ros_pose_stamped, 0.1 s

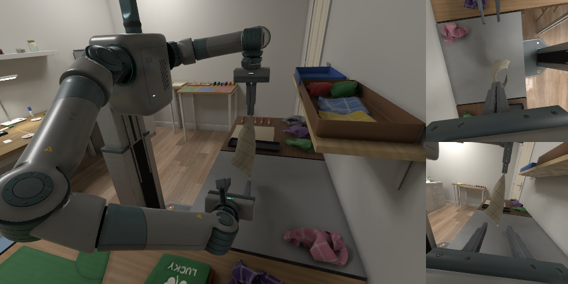R 501 -234 935, 0 97 -26, 100 0 0, 56. L 506 16 1103, 0 0 -100, -100 -2 0, 2. Camera 591 -769 1377, -27 85 -46, 96 28 -5
right_pose: {position: {x: 0.5007, y: -0.2337, z: 0.9352}, orientation: {x: -0.562, y: -0.561, z: -0.430, w: 0.430}}
right_gripper: {position: 0.0558}
left_pose: {position: {x: 0.5059, y: 0.0160, z: 1.1025}, orientation: {x: 0.713, y: -0.702, z: 0.003, w: 0.000}}
left_gripper: {position: 0.0018}

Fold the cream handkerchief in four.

right_pose: {position: {x: 0.5008, y: -0.2338, z: 0.9352}, orientation: {x: -0.562, y: -0.561, z: -0.429, w: 0.430}}
left_pose: {position: {x: 0.5004, y: 0.0040, z: 1.1237}, orientation: {x: 0.734, y: -0.679, z: 0.002, w: 0.000}}
left_gripper: {position: 0.0000}
